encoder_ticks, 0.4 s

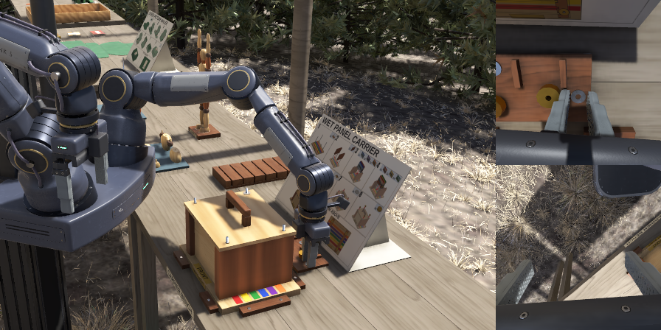R joints -15 -17 -28 115 -28 76 -7, 269 -372 1141, 0 0 -100, 0 100 0, 110. L joints -2 83 20 50 -48 60 -110, 620 50 803, 0 0 -100, 58 -81 0, 20. Torso joints 592. Base. Camera 800 -1221 1629, -24 88 -41, 96 27 2
1880,1858,1728,3361,1727,2917,1972,110,2023,2996,2273,2613,1507,2730,794,20,592,0,0,2048

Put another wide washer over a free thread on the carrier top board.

1880,1858,1728,3361,1727,2917,1972,110,2023,2998,2273,2612,1506,2728,794,23,592,0,0,2048
